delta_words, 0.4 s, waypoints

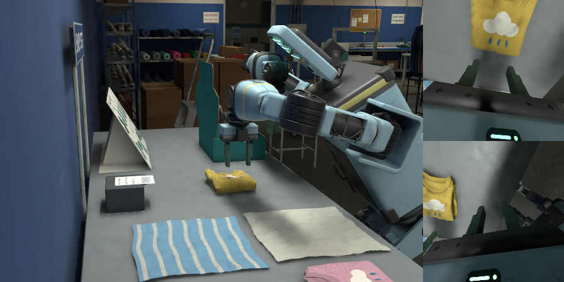R 226 355 1585, 0 100 0, 72 0 69, 36. L 84 407 1358, 0 100 -1, 97 1 23, 56. Base. Camera 515, 0 24 97, 100 0 0

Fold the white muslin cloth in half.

R right 1 tipaway 0 L right 1 tipaway 0 B487545513
